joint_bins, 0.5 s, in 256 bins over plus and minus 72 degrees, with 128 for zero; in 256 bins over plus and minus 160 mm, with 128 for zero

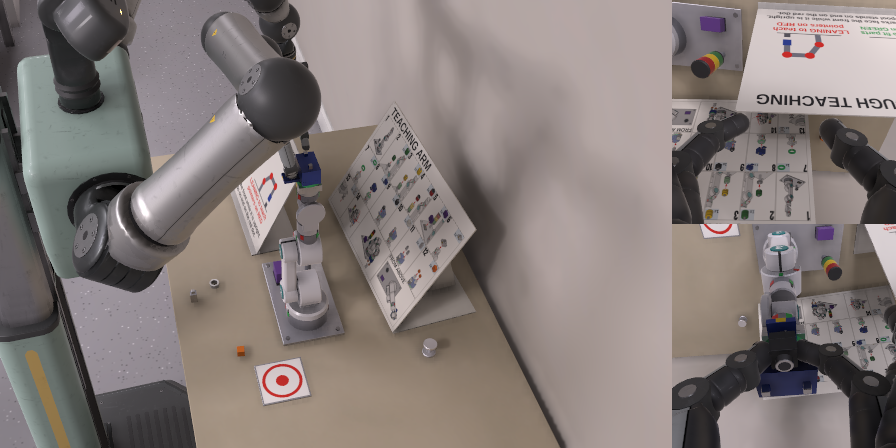R joints 141 16 -99 127 -67 31 116, 373 -8 433, 20 1 -98, 2 100 2, 12, tips 0 -16 143, 23 77 145, 0 14 145, -23 87 141. L joints 138 48 -130 129 -69 21 73, 425 252 323, 1 0 -100, 1 100 0, 52, tips 0 36 145, 23 -99 132, 0 -34 146, -23 -103 129. Torso joints 701. Base. Camera 104 -1118 1432, 22 67 -71, 96 -28 3

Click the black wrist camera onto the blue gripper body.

128 128 128 128 128 128 128 0 128 128 128 128 128 128 128 128 128 128 128 128 128 128 128 128 128 128 128 105 128 128 128 128 128 128 128 128 128 128 128 128 128 128 128 128
